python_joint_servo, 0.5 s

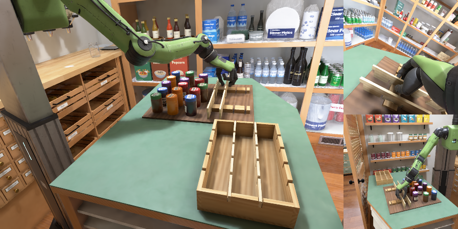R joints 19 35 67 -64 68, 535 -543 949, 14 -1 -99, 32 -95 6, 17, tips 16 30 124, 24 62 125, 6 62 126, -10 40 66. Torso joints 869. Base. Camera -354 -925 1293, 69 56 -46, 60 -80 -8
arm.servo_j([0.329, 0.619, 1.171, -1.123, 1.195])
arm.gripper.move(0.017)
arm.move_thumb(0.016, 0.030, 0.124)
arm.move_index(0.024, 0.062, 0.125)
arm.move_middle(0.006, 0.062, 0.126)
arm.move_ring(-0.010, 0.040, 0.066)
torso.move(0.869)
base.move(0.000, 0.000, 0.000)

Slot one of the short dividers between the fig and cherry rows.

arm.servo_j([0.328, 0.621, 1.170, -1.122, 1.195])
arm.gripper.move(0.004)
arm.move_thumb(0.015, 0.037, 0.124)
arm.move_index(0.024, 0.054, 0.126)
arm.move_middle(0.006, 0.054, 0.126)
